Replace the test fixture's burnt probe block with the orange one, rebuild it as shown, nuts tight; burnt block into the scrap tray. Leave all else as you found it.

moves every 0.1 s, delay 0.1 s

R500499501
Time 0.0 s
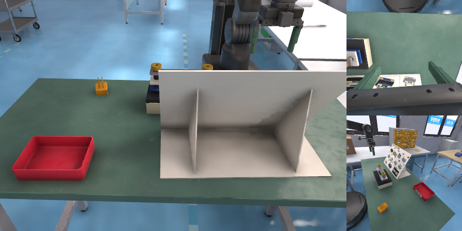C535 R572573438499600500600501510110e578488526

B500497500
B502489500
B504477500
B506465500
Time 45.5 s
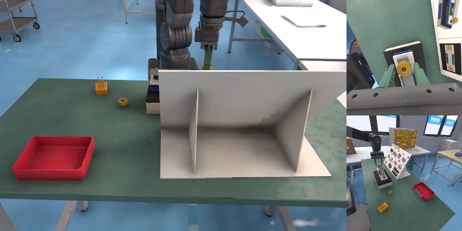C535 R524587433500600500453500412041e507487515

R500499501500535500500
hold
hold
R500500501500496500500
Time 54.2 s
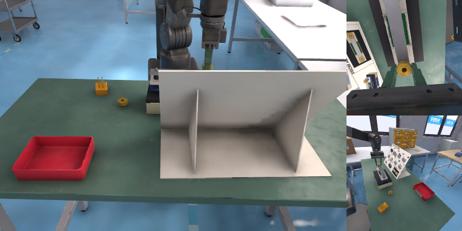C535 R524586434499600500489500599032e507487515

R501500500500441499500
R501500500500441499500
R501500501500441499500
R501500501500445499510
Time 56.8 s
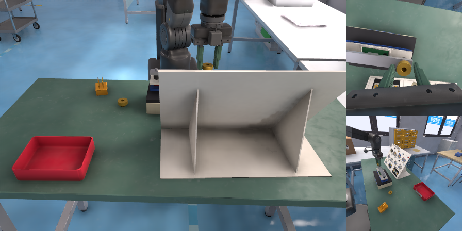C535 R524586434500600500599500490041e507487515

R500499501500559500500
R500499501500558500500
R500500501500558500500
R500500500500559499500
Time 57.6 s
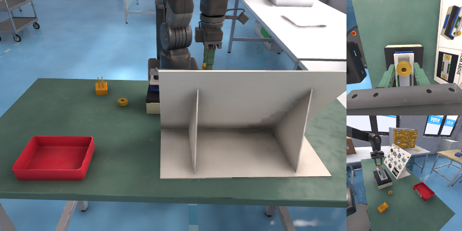C535 R524586434500600500473500404041e507487515

R500500500500555500481
R499500500500535500500
hold
R500499501
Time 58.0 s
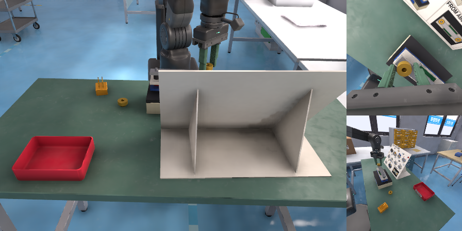C535 R524586434500600500428500430033e507487515

R500499501500496500500
R500499501500476500500
R500499501500454500500
R500499501500443500500
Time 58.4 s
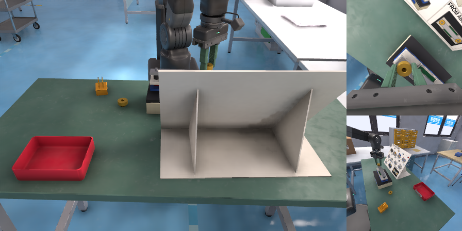C535 R524586434500600500456500410032e507487515

R500499501500442500500
R500499500500441500500
R499499500500441500500
R499499500500441500500
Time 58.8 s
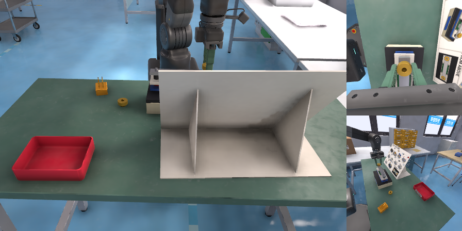C535 R524586434500600500531500405032e507487515

R500499500500442500500
R500499500500442500500
R500499500500441499500
R500499500500441499500
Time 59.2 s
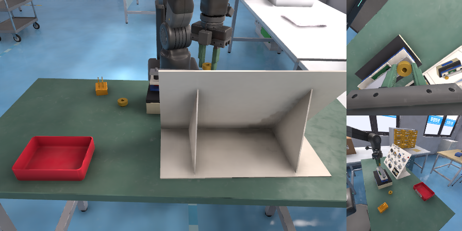C535 R524586434500600500596500472032e507487515

R500499500499441500500
R500499500499441499500
R500499500500441499500
R500499500500441500500
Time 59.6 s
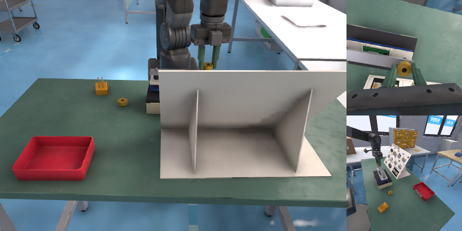C535 R524586434500600500588500547032e507487515

R501499500500442500500
R501499500500442499500
R501499500500441499500
R501499500500441500500
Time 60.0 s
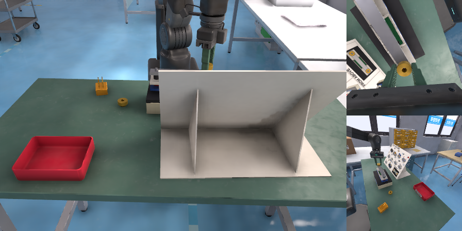C535 R524586434500600500511500599032e507487515

R501499500500441500500
R501499500500441499500
R501499501500442499500
R501499501500442500500
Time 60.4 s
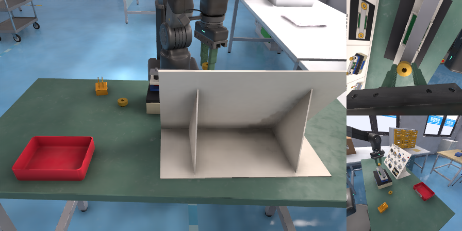C535 R524586434500600500439500579032e507487515

R501499501500445500510
R501499501500465499509
hold
R500499501500498500500
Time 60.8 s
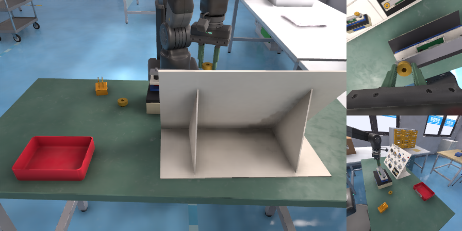C535 R524586433500600500404500527032e507487515

hold
hold
hold
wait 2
R500500501500524500500
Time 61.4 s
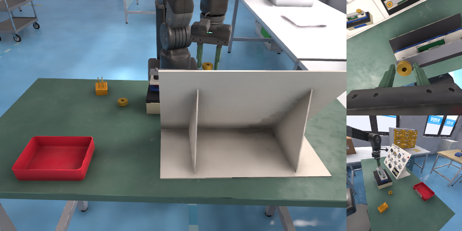C535 R524586434500600500404500527041e507487515

R500500501500549500500
R500500500500558500500
R500500500500558500500
R500500500500559500500
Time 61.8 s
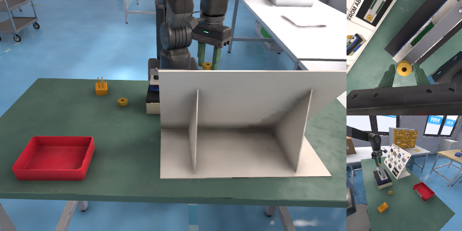C535 R524586434500600500442500581041e507487515

R500499501500559500500
R499499501500559500500
R499499501500558500500
R500500500500558500500
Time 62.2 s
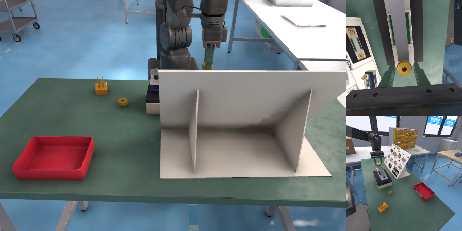C535 R524586434500600500535500594041e507487516

R500500500500559500500
R500500501501559500500
R500499501501559500500
R500499500500558500500
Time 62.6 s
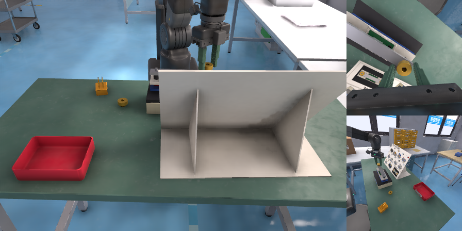C535 R524586434500600500595500533041e507487515

R500500500500558500500
R499500501500559500500
R499500501500559500500
R500499501500558500500
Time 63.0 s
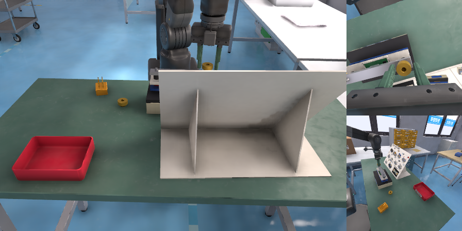C535 R524586434500600500586500449041e507487515

R500499500500558500500
R500500500500559500500
R500500501500559500500
R500500501500559500500
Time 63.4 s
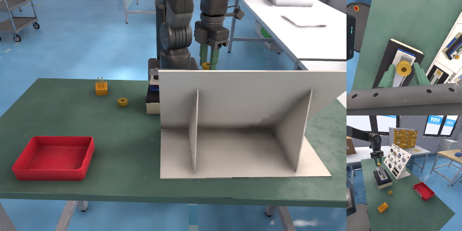C535 R524586434500600500527500404041e507487515

R499499501500558500500
R499499500500558500500
R500500500500555500481
R500500500500535500500
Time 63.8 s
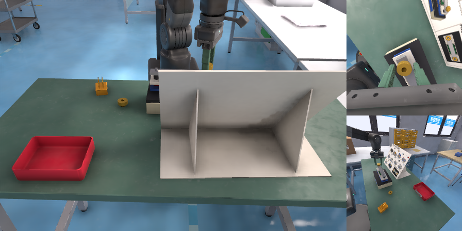C535 R524586434500600500436500423041e507487515

hold
hold
hold
R500499501500500500500
